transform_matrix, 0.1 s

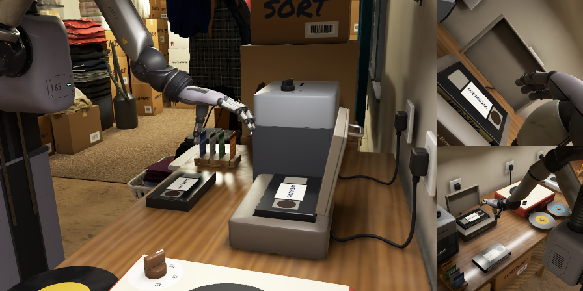R 536 -51 175, 31 1 -95, 95 0 31, 81, tips 13 -21 98, 18 100 98, 4 101 99, -10 100 96. Camera 772 -784 377, -31 91 -28, 95 31 -3
matrix: -0.006 0.952 0.305 0.536 1.000 0.003 0.011 -0.051 0.009 0.305 -0.952 0.175; gripper: 0.081; thumb: 0.013 -0.021 0.098; index: 0.018 0.100 0.098; middle: 0.004 0.101 0.099; ring: -0.010 0.100 0.096

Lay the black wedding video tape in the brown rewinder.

done
